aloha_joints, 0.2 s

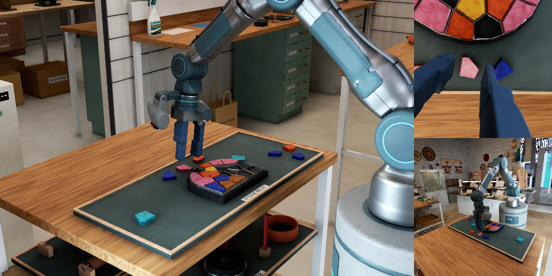R joints 22 41 91 11 47 2, 618 -204 947, 7 12 -99, 51 85 14, 41. Torso joints 210. Base. Camera 134 1071 1516, 29 -89 -35, -95 -30 -1
[0.381, 0.707, 1.594, 0.185, 0.814, 0.029, 0.46, 0.210, 0.000, 0.000, 0.000]

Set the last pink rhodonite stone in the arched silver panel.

[0.375, 0.746, 1.549, 0.169, 0.818, -0.012, 0.46, 0.211, 0.000, 0.000, 0.000]
